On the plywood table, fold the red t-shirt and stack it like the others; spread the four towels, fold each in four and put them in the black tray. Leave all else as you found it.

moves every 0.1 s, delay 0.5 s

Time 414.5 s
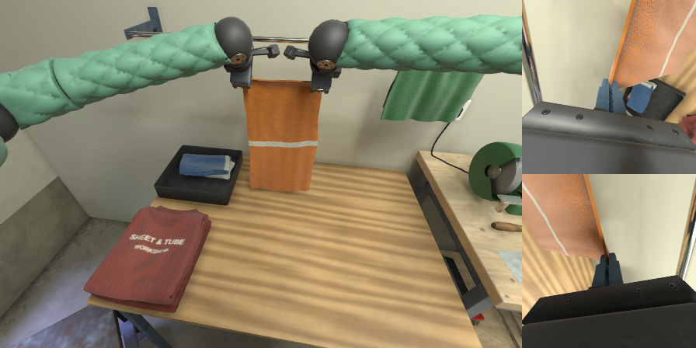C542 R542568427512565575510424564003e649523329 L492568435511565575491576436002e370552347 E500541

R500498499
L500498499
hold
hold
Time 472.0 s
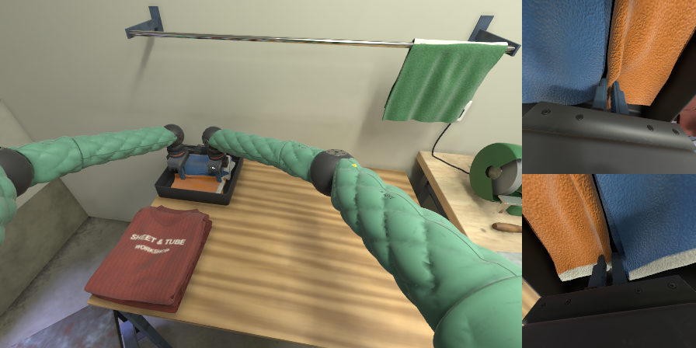C542 R456681444500600500515500599020e547596358 L415682448500600500485500401015e364581339 E500541

R501497498 L501497499
R501493499501500500500 L501493499501500500500
R501488500502500500500 L501488500502500500500
R501483500502500500500 L501482500503500500500e504497504
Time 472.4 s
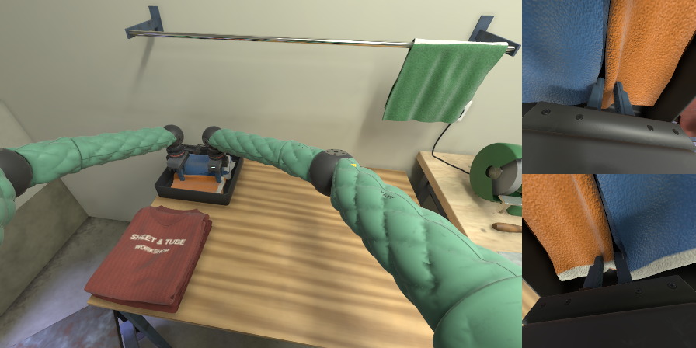C542 R456681444500600500515500599023e547596358 L415682447500600500485500401020e364581338 E500541

R501480500503500500500 L501479500503500499503e503494504
R501478498504500500500 L501478499504500499500e500496501
R501478497505500499503 L501479499505500499504
R501479495506500499500e499490503 L500479498506500499500
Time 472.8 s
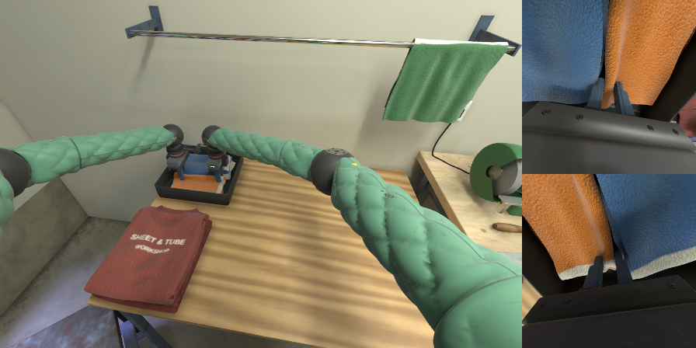C542 R456678444500600501515499599023e548595358 L415679447500600502485502401020e363580338 E500541

R500478493506500499500 L501478497506500499500
R499476492506500499500 L501476497506500500500
R500478491506500499500 L501476497506500499500
R501486494 L501484498
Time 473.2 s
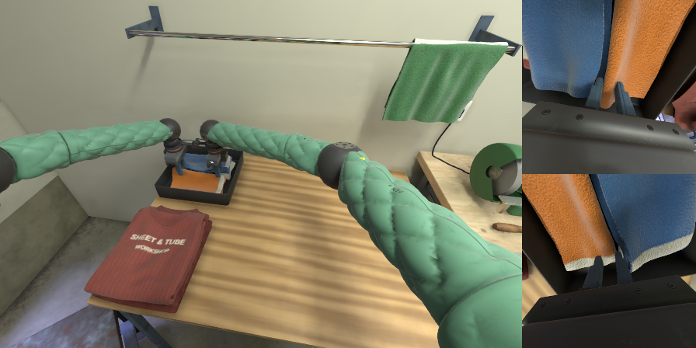C542 R456671444501600507515493599025e553591360 L415671448502600507485508401024e359575336 E500541

R501493497 L501494498501500500503
hold
L501499499
hold
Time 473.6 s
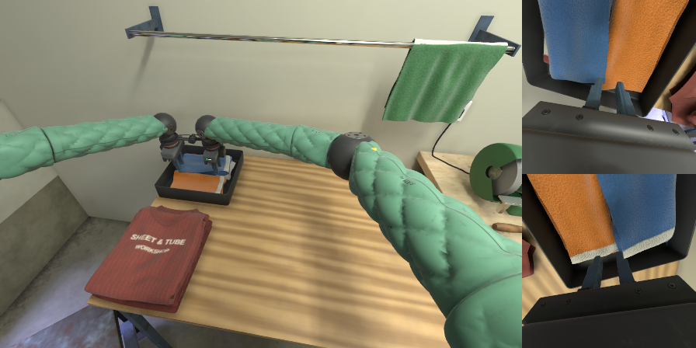C542 R456662441502599516514484598026e559585362 L415662447503599517485517402024e353572331 E500541

hold
hold
hold
R507488496505500500503 L502488497504500499500
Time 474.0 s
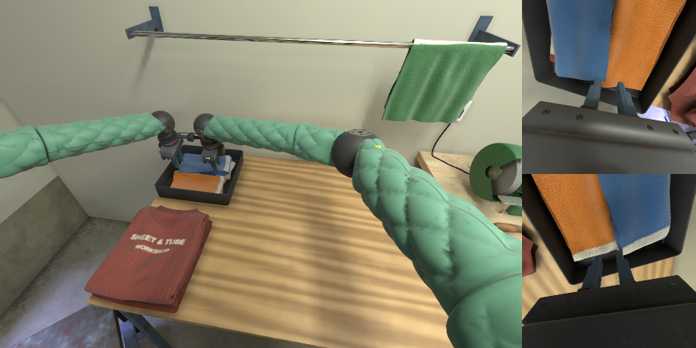C542 R456661441503599517514483598026e560585362 L415661447503598517486518403027e352571331 E500541

R514478493510500499504 L505477495509500499503e492496493
R520473491511500499500 L508472492511500499500e491493493
R521473489511500499506 L512473491511500499505
R523476490511500498500 L513475491511500498500
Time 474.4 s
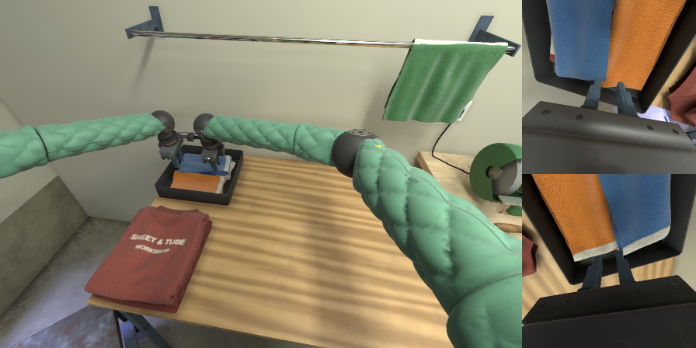C542 R456661441503599517514483598026e560585362 L415661447503598517485518403027e352571331 E500541

R524479489511500498503e522488500 L515478491511500498503
R527479488511500498500e525488499 L518479489511500498500
R530479486511500498503e529489497 L524479486511500498503
R534480484511500498500e532491495 L529480484512500498500
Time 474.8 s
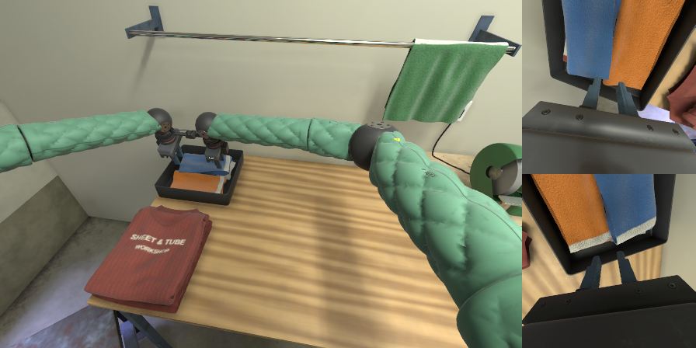C542 R463651438504595532514468594032e573578363 L418651444504595531486532406032e345567325 E500541

R537480482511500499503e533490494 L534480482512500499500
R541481480512500498500 L541481480512500499500
R541482480512500498503 L544482480512500498505
R543484481512500498500 L547483480512500498500e511509511
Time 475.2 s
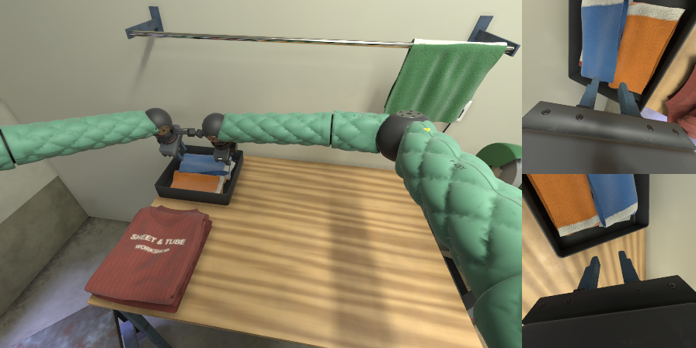C542 R474642433507588548513452587038e588572362 L426642440507588547487547413038e341565320 E500541

R544484482512500498500 L548484481512500498503e514510514
R544485484511500498500 L547485484512501498500e519514517
R546487485511501498504 L548487485512501498500e522516519
R547488488512501498500 L548488487512500498500
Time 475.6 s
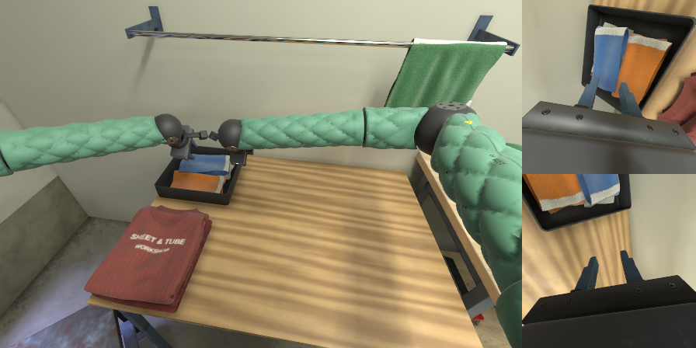C541 R490634425509578562511437577044e606566359 L442634433509578562489563423043e340567320 E500541

R549489489513500498500 L549488488513500498504
R551490489513500498500e541500475 L551490488514500498500
R552490488513500498504e540498473 L552489489514500498500
R553490488514500498500e540501470 L554490489513500498500e540521526
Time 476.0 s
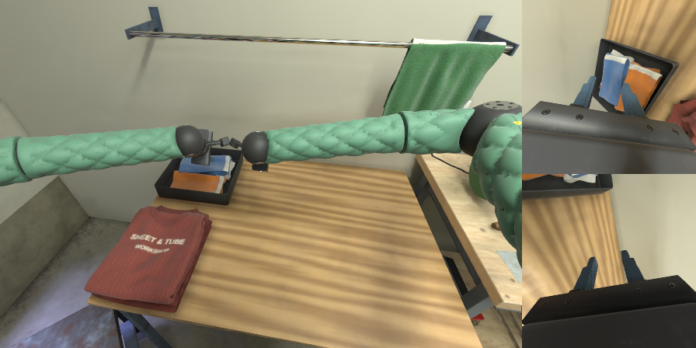C541 R509629419511565575510424565048e623563351 L462629426511566575490576435046e345572326 E500541

R554490489514500498500e540503467 L554490489513500498503e544520526
R555491489513500498500e540503464 L555491488514500498500e547521525
R556491489513500498503e539504461 L556492489514500498500e549523523
R554492490514501498500e536505461 L554492490514500498500e550522521
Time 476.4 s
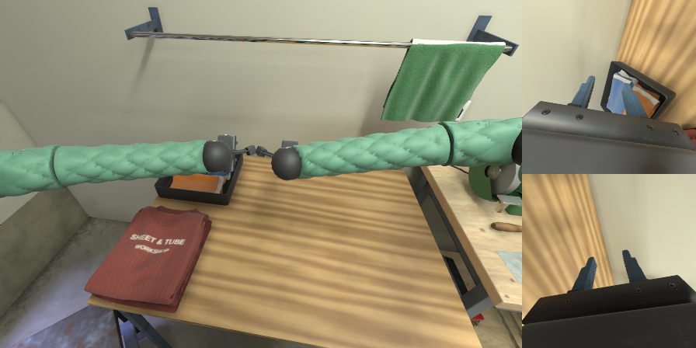C541 R530625414512549586507413549052e642562340 L483625421513549586493587451050e357581335 E500541

R555492490514501498500e534505459 L554492489514500498503e552522519
R552493490514500498500e531505459 L552493490514500498500e552519517
R550493491514500497500e528505460 L550494490513500498500e552517514
R551494492514500497500e525505460 L551494492514500498500e554518512
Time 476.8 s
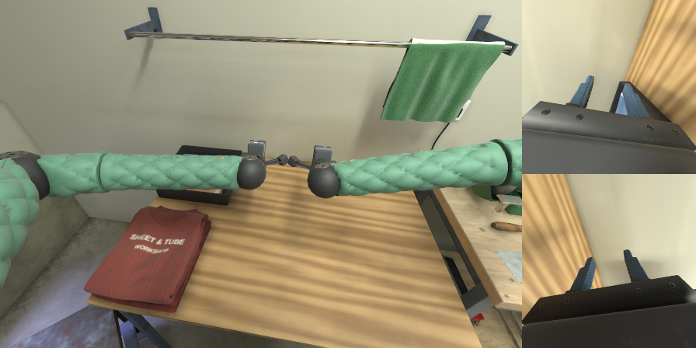C541 R553621410513531594505405531055e660562323 L506621417514531594495595469053e375589345 E500541

R552494493515500498500e522504462 L551493494515500497500e556515511
R553495495515500498500e519505464 L553495495516500497500e558513509
R552495498515500497500e515504468 L552495497515500498500e559511507
R553495499515500497500e512504472 L553495498515500498500e560509505
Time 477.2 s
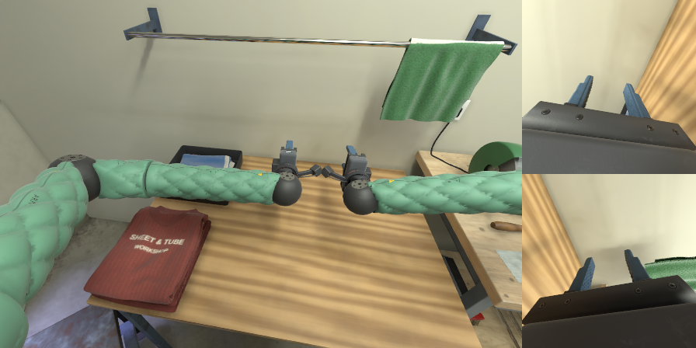C541 R577619406514510598502401510055e674564304 L530619413515511598498599489056e397597353 E500541

R553495500516500498500e509504477 L553495500515500498500e561507503
R550495501516500498500e506503485 L550495501515500498500e559506500
R548495502515500497500e503504491 L548495502516500498500e559506497
R542494503515500498500e500505497 L542495503515501498500e555503496
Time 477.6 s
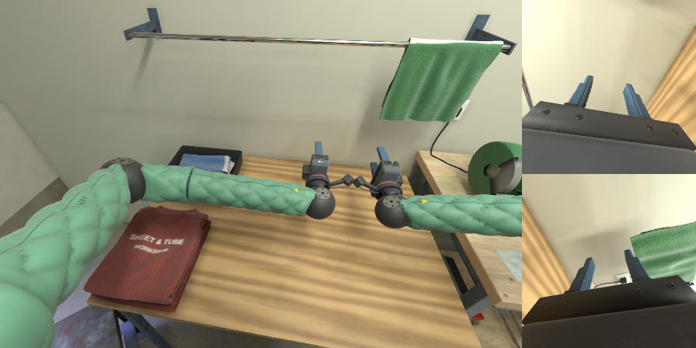C541 R599617405514488598498401488055e683565286 L552617412514488598502599512056e420602357 E500541

R539494503515500498500e498506503 L538495503515501497500e552502494
R534495504514500498500e496507508 L534495503514500498500e550503492
R530494505513501498500e495507512 L531495504513500498500e548503490
R528494505513501498500e494507515 L528494505512500498500e547502489
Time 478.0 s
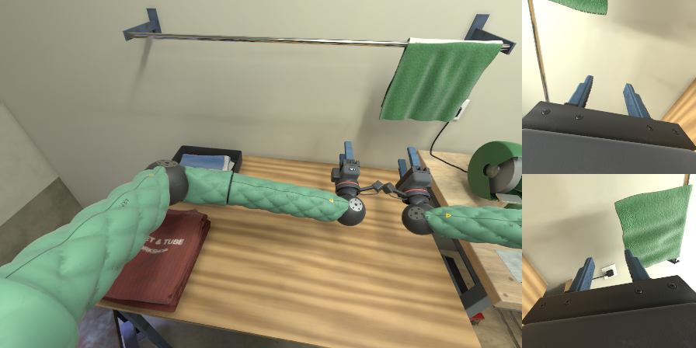C541 R622616406513465593495406466055e687566277 L575615413513465593504594534056e444604358 E500541

R526494506513500498500 L526494506512500498500e547502487
R524494507513500498500 L524494507513500498500e548501485
R520494507512500498500 L520495507512500499500e545503484
R511495504508500499500 L511496504507500499500
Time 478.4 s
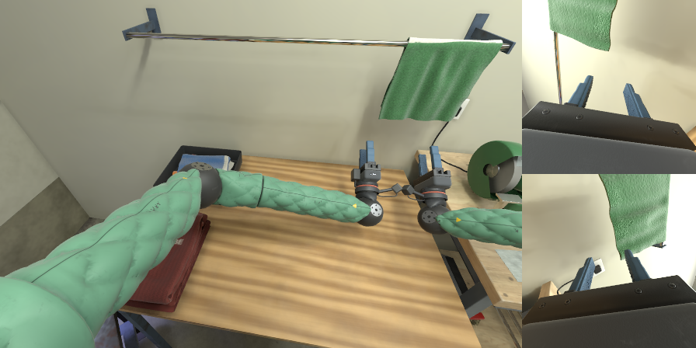C541 R639614408512444582492417445055e686567276 L592614415512444582508583556056e463604355 E500541

hold
hold
hold
R499498499
